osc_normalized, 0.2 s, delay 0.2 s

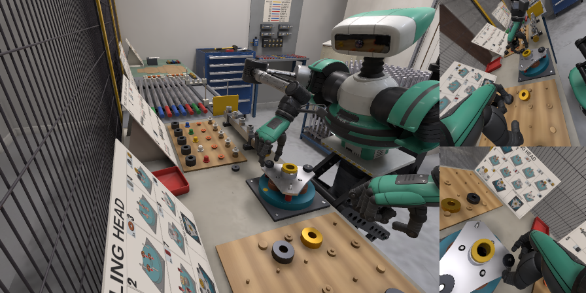R 450 53 88, -1 0 -100, 96 27 0, 28, tips 15 17 124, 15 76 125, 6 43 74, -10 40 66, -21 39 60. L 416 389 143, 0 0 -100, -50 86 0, 23, tips 16 -20 106, 17 -73 107, 6 -44 74, -10 -40 67, -22 -39 60. Base. Camera 805 591 480, -29 -83 -48, -95 32 1

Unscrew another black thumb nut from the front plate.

[-0.049, -0.010, -0.001, 0.000, 0.000, 0.000, 0.43, 0.000, 0.000, 0.000, 0.000, 0.000, 0.000, 0.000, 0.000, 0.000, 0.000, 0.000, 0.000, 0.000, 0.000, 0.000, 0.000, 0.000, 0.000, 0.000, 0.000, 0.000, 0.51, 0.000, 0.000, 0.000, 0.000, 0.000, 0.000, 0.000, 0.000, 0.000, 0.000, 0.000, 0.000, 0.000, 0.000, 0.000, 0.000, 0.000, 0.000]
